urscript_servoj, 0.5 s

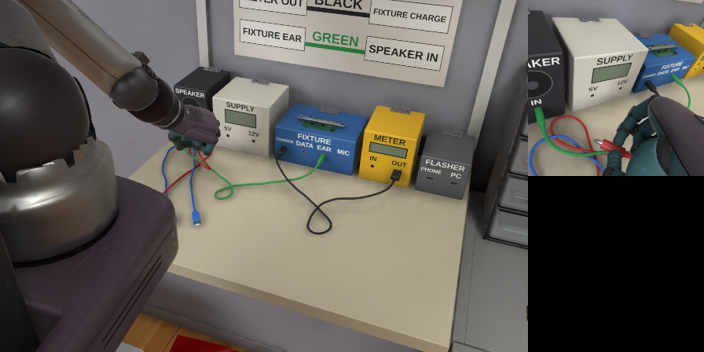R joints -52 66 -42 112 0 -12 99, 557 66 57, 30 23 -93, 60 -80 0, 0, tips 18 36 106, 19 56 108, 7 45 63, -10 43 56, -22 42 51. Torso joints 821. Base. Camera -256 -306 579, 80 23 -55, 28 -96 1
servoj([-0.8996, 1.1492, -0.7280, 1.9549, 0.0054, -0.2086, 1.7230])
rq_move(255)
set_thumb([0.018, 0.036, 0.106])
set_index([0.019, 0.056, 0.108])
set_middle([0.007, 0.045, 0.063])
set_ring([-0.010, 0.043, 0.056])
set_little([-0.022, 0.042, 0.051])
set_torso([0.821])
set_base([0.000, 0.000, 0.0000])

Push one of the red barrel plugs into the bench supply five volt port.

servoj([-0.9567, 1.3195, -0.8585, 1.6503, 0.2530, 0.3843, 2.0121])
set_thumb([0.020, 0.051, 0.098])
set_index([0.022, 0.041, 0.099])
set_ring([-0.010, 0.042, 0.056])
set_little([-0.021, 0.042, 0.051])
set_torso([0.822])
